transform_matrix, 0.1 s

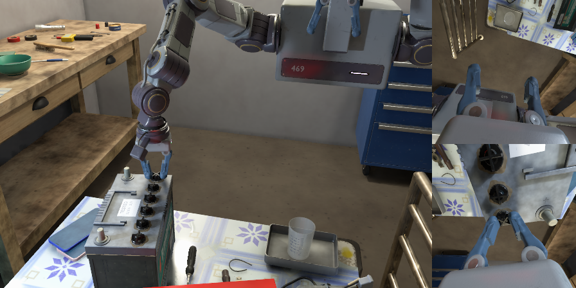R 450 -367 220, 0 0 -100, 30 -95 0, 16. L 311 -22 526, 0 0 -100, 0 -100 0, 72. Base. Camera 1138 -69 699, -85 -20 -48, -23 97 1
right matrix: 0.955 0.297 0.004 0.450 0.297 -0.955 -0.002 -0.367 0.003 0.003 -1.000 0.220; gripper: 0.016
left matrix: 1.000 0.000 0.000 0.311 0.000 -1.000 0.000 -0.022 0.000 0.000 -1.000 0.526; gripper: 0.072
base: 0.000 0.000 0.000

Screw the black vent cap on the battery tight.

right matrix: 1.000 -0.004 0.003 0.450 -0.004 -1.000 0.005 -0.367 0.003 -0.005 -1.000 0.218; gripper: 0.000
left matrix: 1.000 0.000 0.000 0.310 0.000 -1.000 0.000 -0.022 0.000 0.000 -1.000 0.526
